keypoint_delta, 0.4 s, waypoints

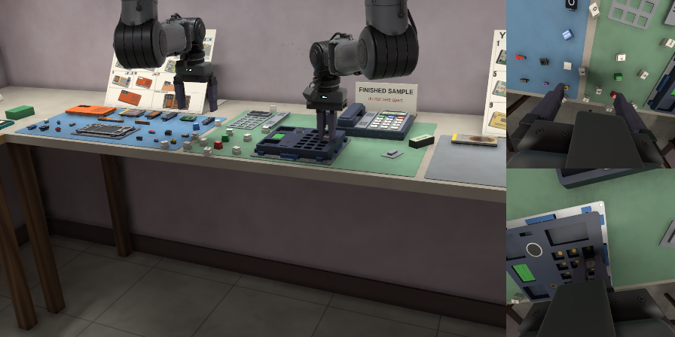R 169 453 1332, 0 100 1, 91 0 -42, 17. L -181 393 1469, 0 100 0, 91 0 -42, 94. Base. Camera 494, -2 38 93, 100 6 0

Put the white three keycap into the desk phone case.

R500500500486500506514500494 L500500500 B500500500
